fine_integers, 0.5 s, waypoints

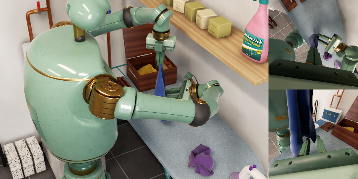R 408 5 1028, -61 70 -37, 64 71 28, 23. L 375 16 1191, 0 -1 -100, 77 -63 0, 2. Base. Camera -268 -1173 2016, 33 75 -58, 91 -41 -1
40768,457,102834,-5392,-19587,-7534,2276,37530,1632,119135,28335,13394,-91,175,0,0,0

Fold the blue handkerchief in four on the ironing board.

40543,874,102716,-5409,-19579,-7536,2065,37528,1624,119141,28341,13380,-90,22,-1,0,0
